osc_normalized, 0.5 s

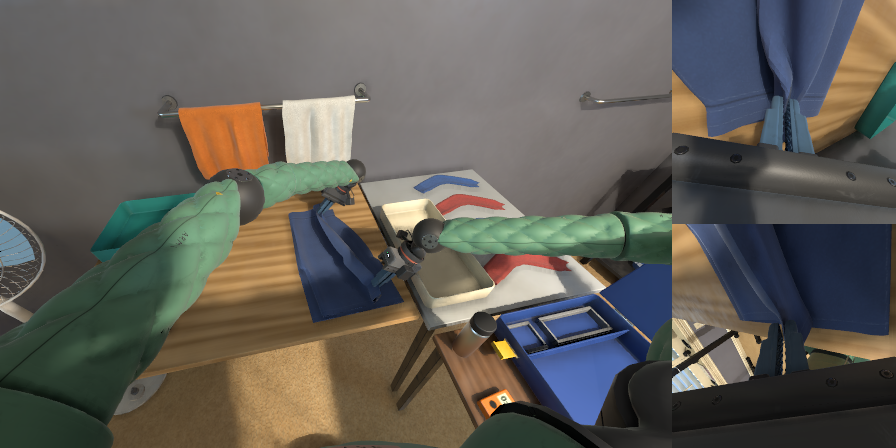R 526 -227 864, 0 58 -82, 0 -82 -58, 5. L 910 -124 834, -1 62 -79, -1 79 62, 5. Base. Camera 145 -26 1493, 71 -15 -69, -21 -98 0

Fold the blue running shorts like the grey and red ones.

[0.001, -0.105, -0.300, 0.000, 0.000, 0.000, 0.92, 0.001, -0.035, -0.135, 0.002, 0.004, -0.004, 0.91, 0.000, 0.000, 0.000]
